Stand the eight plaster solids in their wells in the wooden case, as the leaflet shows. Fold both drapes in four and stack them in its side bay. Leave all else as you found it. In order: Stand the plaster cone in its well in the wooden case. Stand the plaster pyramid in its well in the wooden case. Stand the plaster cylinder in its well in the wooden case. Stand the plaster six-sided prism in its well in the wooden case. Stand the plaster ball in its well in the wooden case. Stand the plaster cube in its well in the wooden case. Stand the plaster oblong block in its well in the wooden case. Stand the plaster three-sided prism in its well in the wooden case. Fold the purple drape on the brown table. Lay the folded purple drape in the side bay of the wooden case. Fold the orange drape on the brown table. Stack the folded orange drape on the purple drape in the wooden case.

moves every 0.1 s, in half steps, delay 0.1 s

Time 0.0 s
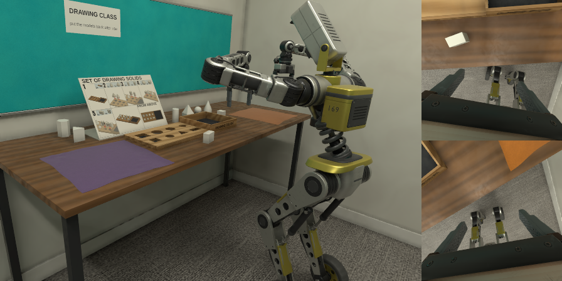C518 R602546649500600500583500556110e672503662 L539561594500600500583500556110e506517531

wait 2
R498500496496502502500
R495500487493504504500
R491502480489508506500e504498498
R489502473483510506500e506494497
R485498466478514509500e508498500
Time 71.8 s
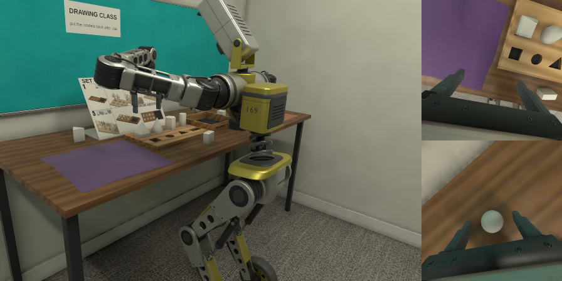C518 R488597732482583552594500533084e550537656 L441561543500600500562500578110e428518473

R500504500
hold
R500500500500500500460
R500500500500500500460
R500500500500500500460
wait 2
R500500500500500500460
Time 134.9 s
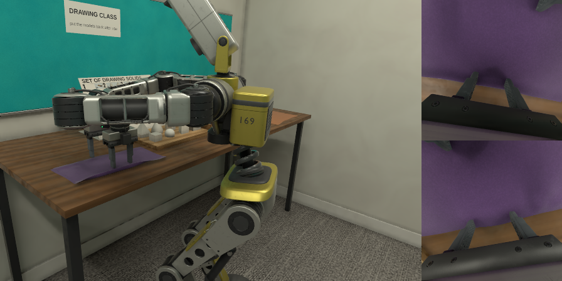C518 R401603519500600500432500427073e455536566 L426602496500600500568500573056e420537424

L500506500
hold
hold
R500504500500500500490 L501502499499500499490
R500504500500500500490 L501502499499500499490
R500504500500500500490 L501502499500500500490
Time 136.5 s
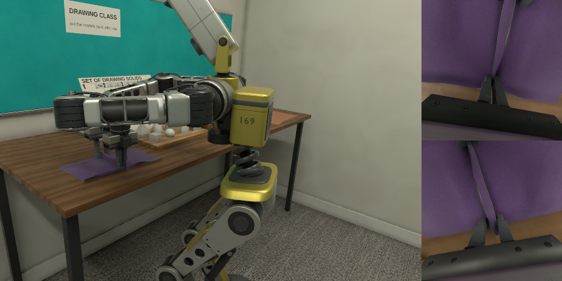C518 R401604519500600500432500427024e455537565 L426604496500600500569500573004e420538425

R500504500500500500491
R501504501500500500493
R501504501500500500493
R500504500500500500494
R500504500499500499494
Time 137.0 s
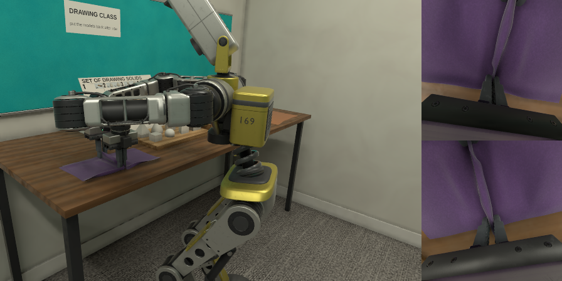C518 R401604519500600500432500427011e455537565 L426604496500600500569500573003e420538425

R500504500499500499494
hold
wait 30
R500502500
R500496500 L500496500
R500488500 L500486500
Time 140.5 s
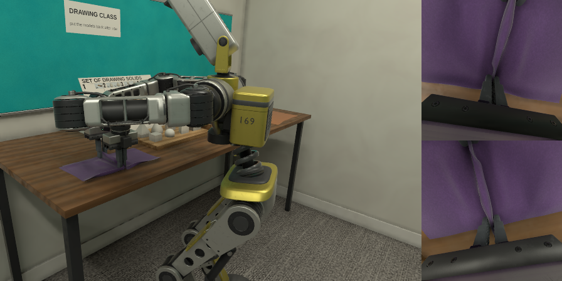C518 R401604519500600500432500427011e455537565 L426604496500600500569500573003e420538425

R500470500 L500470500
R500460500 L499460499
R500472500 L501472499
hold
L500500500
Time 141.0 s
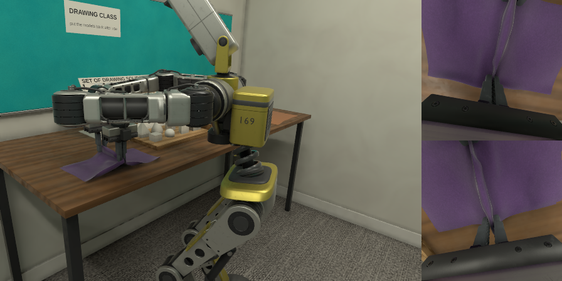C518 R401598519500600500432500427011e455534566 L426597496500600500569500573003e420535424

hold
R500500500
hold
L500500500
R500482500 L500482500
R500456500 L500456500
R500432500 L500434500
R500422500e504456501 L500422500
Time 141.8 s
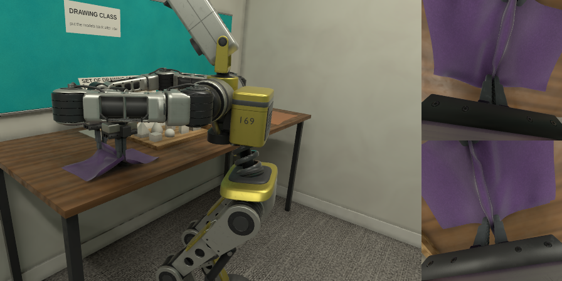C518 R401593519500600500432500427011e455532566 L426593496500600500569500573003e420533424

R500416500e504448496 L500416500
R500414500 L500416500
R499416501 L499416501e506454505
R496416507 L495416506
R495428514501506501500 L490428510500506500500
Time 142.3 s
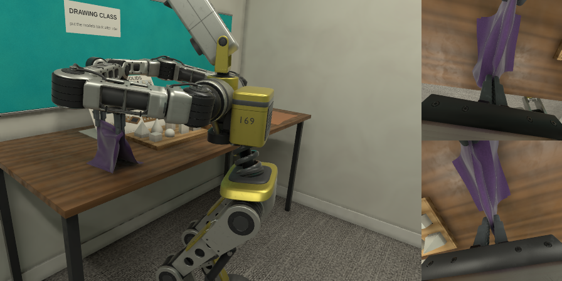C518 R401571519500600500432500427011e457520565 L426570496500600500569500573003e421522424

R494446524500516503500 L481446512499516501500
R494460530499524504500 L474464514499524504500
R497470535499530504500 L471474514497528506500
R497476535499532507500 L466480512497532506500
R497480538499532507500 L464482515499534507500
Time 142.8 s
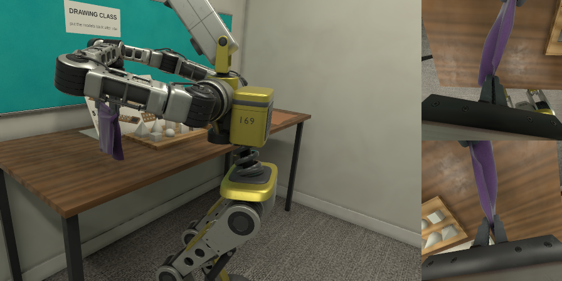C518 R400556526497600499421497439011e459513568 L421556499497600499579503561003e421516429

R497482538499532504500e515484525 L464484518499532507500
R497482538499534504500 L461484521499532507500
R495484537499534507500 L460484522500532506500
R495486537499532507500 L460486525500532506500
R495484537499532504500 L460486525497534506500
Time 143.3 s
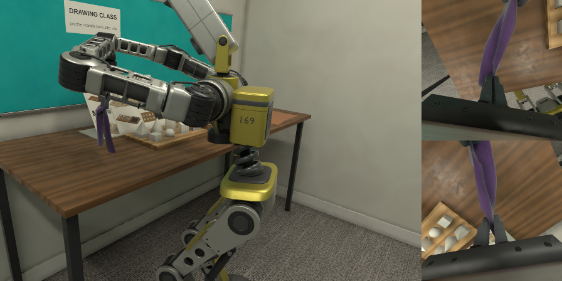C518 R399551536491600500406492467011e463510575 L410552504492600500594508533003e421515434

R497482535499532504500 L460484528499534507500
R498484534499532507500 L460482528499532507500
R498484531499532507500 L460482528499532507500
R498484531499534504500 L458482530499534507500
R497484530499534504500e513486510 L458484532499534507500e507486534
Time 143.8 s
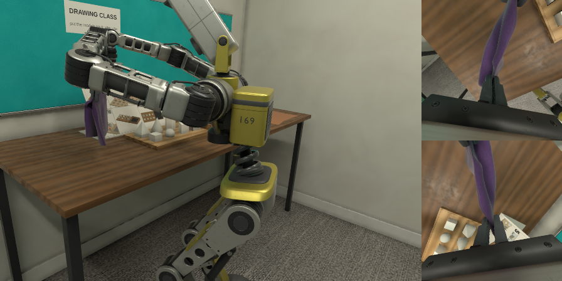C518 R398547546486599502401486497011e466508581 L399547512487599502599513503003e421513443

R497486530500532506500 L458484532499532507500
R497486527499530507500 L461482532499532507500
R498488520499526504500 L467486526500526506500
R499490516500518503500 L475490521499518504500
R500494508500510503500 L486494512500510503500
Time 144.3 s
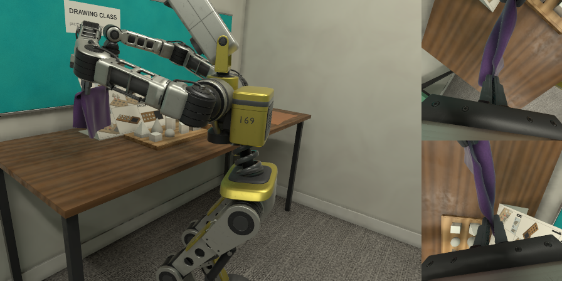C518 R397543553482598505405481526011e469506583 L389543520482598505595518474003e423511453

hold
R500500500
hold
hold
hold
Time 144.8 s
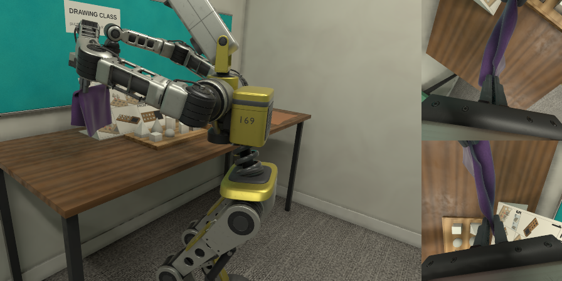C518 R397542554481598506407480530011e469505584 L387542522482598506593519469003e423510455

B499500501
B497500505
B495500512
B493500518
B491500524
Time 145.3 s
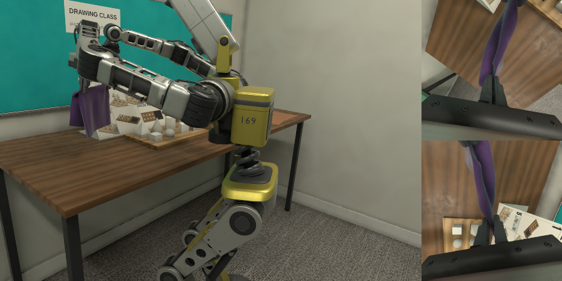C518 R397542552481598506406480528011e469505582 L388542519481598506594519471003e425511453

R499500499 B489500530
B487499536
L500500497 B484499541
B482499547
B481499552
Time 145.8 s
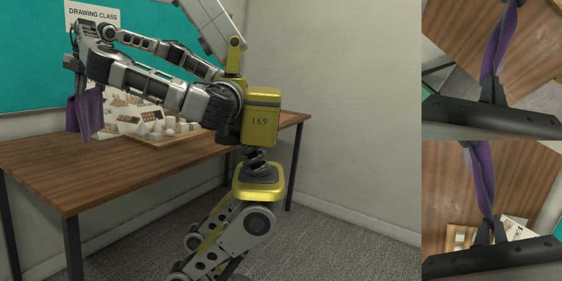C518 R397542534481598504403480517011e464505573 L391542501481598504597519483003e436511439

B479499556
R500500500 L499500499 B477499561
R501498499 B475499565
B474498569
B473498572
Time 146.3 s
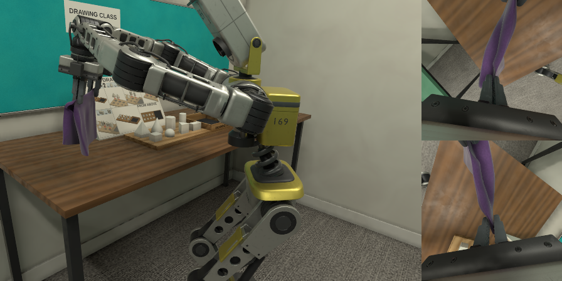C518 R402542503480598499402480495011e459505556 L403542469481598499598519505003e461511419

R500500500 B472498575
B471498578
B470498580
B469498582
B468498583
